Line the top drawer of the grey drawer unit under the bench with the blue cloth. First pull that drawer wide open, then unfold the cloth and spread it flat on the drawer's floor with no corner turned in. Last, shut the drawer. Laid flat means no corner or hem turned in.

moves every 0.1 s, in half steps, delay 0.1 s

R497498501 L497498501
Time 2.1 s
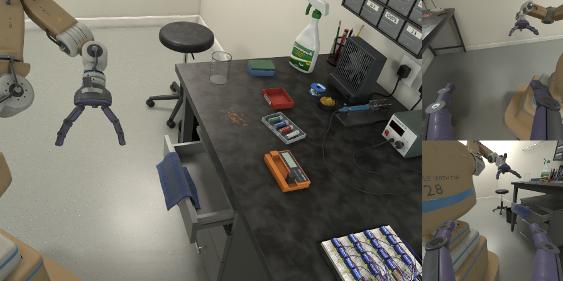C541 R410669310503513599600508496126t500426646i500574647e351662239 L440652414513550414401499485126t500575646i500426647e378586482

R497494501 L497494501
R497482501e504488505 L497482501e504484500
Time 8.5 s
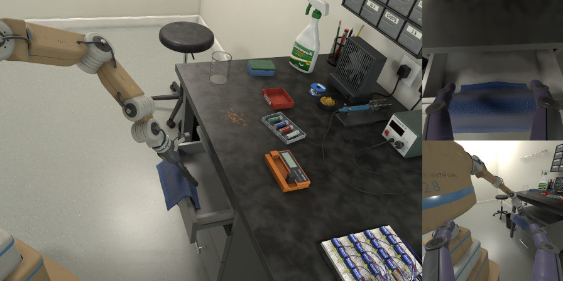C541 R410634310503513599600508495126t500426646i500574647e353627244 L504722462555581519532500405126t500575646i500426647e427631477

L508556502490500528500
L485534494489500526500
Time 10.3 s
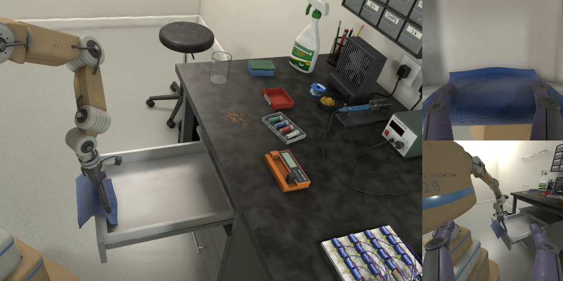C541 R410634310503513599600508496126t500426646i500574647e353627244 L433732438518598506533500405126t500574646i500426646e417633484

L465500489498500504500
L492508498498500504500
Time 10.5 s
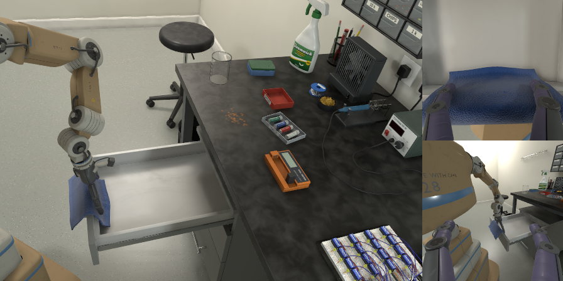C541 R410634310503513599600508496126t500426646i500574647e353627244 L429732436517598506533500405126t500574646i500426646e416634484

L513516505t500501500
L517526507499500502500
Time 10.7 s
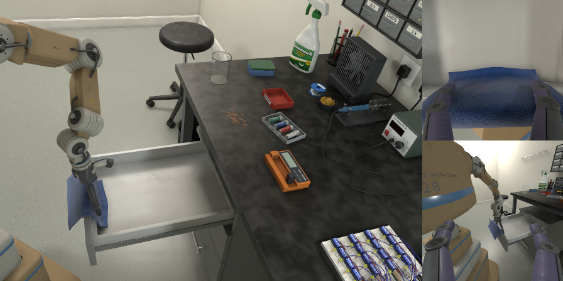C541 R410634310503513599600508496126t500426646i500574647e353627244 L430734437516599505533500405126t500575646i500426646e416635483

L510532503498500504500
L502528501t500499500
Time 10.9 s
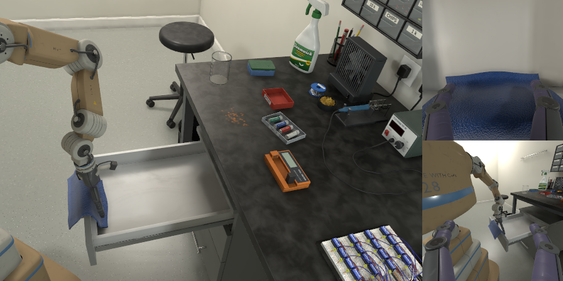C541 R410634310503513599600508496126t500426646i500574647e353627244 L431737437514599505533500405126t500575646i500426646e416636482

L497522501499500502500
L496510500
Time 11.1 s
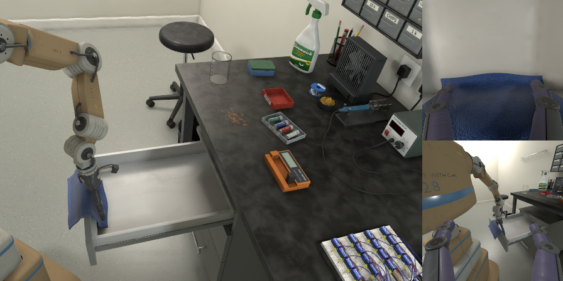C541 R410634310503513599600508496126t500426646i500574647e353627244 L431740437513599504533500405126t500574646i500426646e416637482

hold
hold
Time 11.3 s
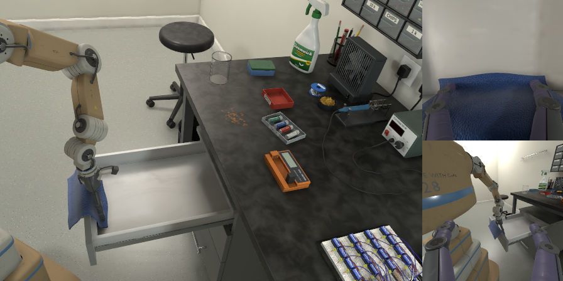C541 R410634310503513599600508496126t500426646i500574647e353627244 L431741437513599504533500405126t500574646i500426646e415638481

hold
hold
hold
L497496501
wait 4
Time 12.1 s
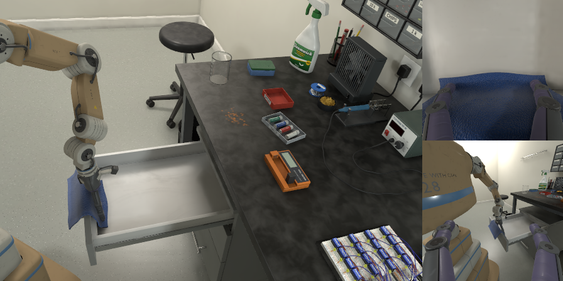C541 R410634310503513599600508496126t500426646i500574647e353627244 L431740437513599504533500405126t500574646i500426646e415638482

L498502499
L498504499
L498504499
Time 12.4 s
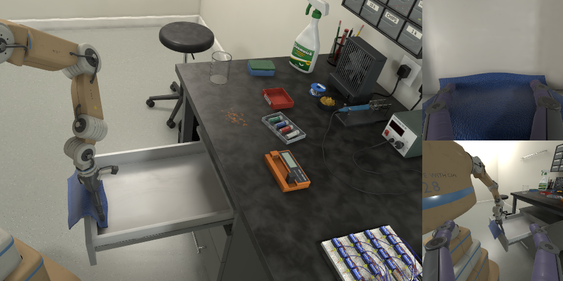C541 R410634310503513599600508496126t500426646i500574647e353627244 L431741437513599504533500405126t500574646i500426646e415638481

L500504500
L499504502
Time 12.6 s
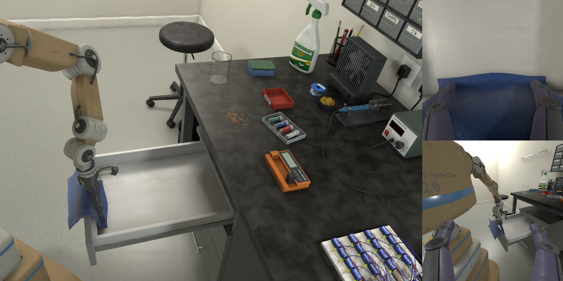C541 R410634310503513599600508496126t500426646i500574647e353627244 L431742437513599504533500405126t500574646i500426646e415638481

L497502501
L497502501
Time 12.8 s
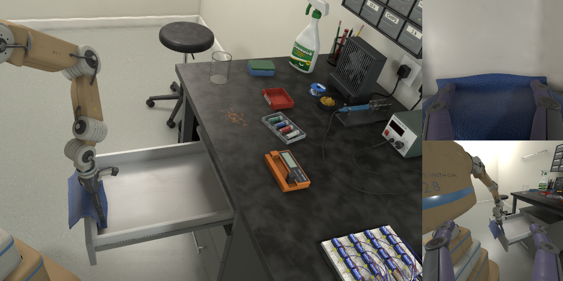C541 R410634310503513599600508496126t500426646i500574647e353627244 L431742437513599504533500405126t500574646i500426646e415639481

L500504500
L500504500
